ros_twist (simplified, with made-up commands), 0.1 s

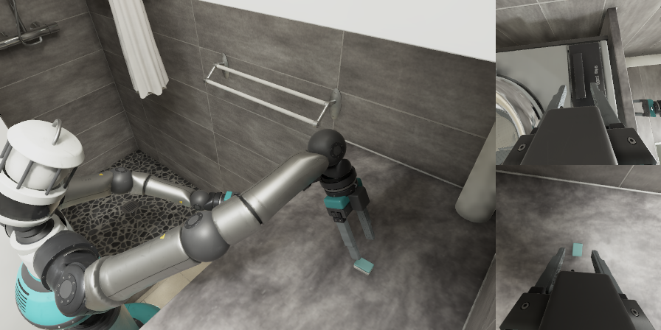R 446 -553 978, 0 -45 -89, -100 -2 1, 52. L 550 -205 753, 51 -86 -1, -1 -1 100, 48. Camera -1 -696 1579, 53 54 -65, 67 -74 -7

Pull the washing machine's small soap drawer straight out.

right_twist: {linear: {x: 0.000, y: 0.001, z: 0.000}, angular: {x: 0.00, y: 0.00, z: 0.00}}
right_gripper: {position: 0.052}
left_twist: {linear: {x: 0.059, y: -0.096, z: 0.006}, angular: {x: 0.00, y: 0.00, z: 0.00}}
left_gripper: {position: 0.044}
